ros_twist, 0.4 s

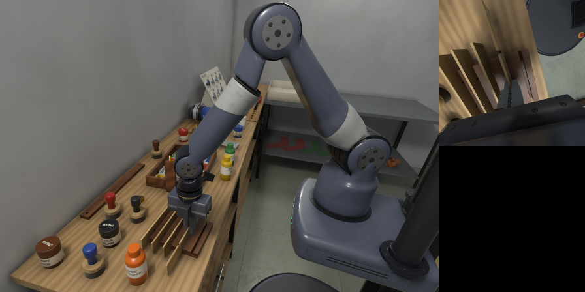R 443 178 34, -1 0 -100, -100 -4 1, 3. Base. Camera 209 639 564, 29 -84 -45, -94 -35 5

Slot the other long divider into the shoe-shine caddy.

twist: {linear: {x: 0.037, y: -0.077, z: 0.127}, angular: {x: -0.03, y: -0.01, z: 0.02}}
gripper: {position: 0.000}
cmd_vel: {linear: {x: 0.000, y: 0.000}, angular: {z: 0.000}}
